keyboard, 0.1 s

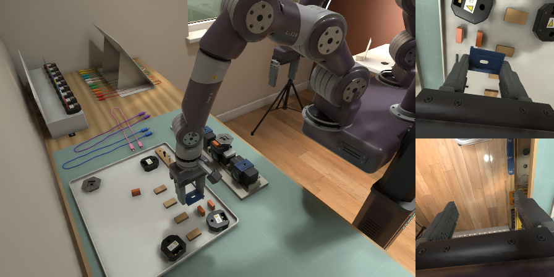R 281 436 916, 0 100 0, -82 0 -57, 94. L -47 580 485, -1 100 0, -81 -1 -59, 51. Base. Camera 657, 0 62 79, 100 0 0

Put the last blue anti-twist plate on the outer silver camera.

L> a2 r3 w26 x10
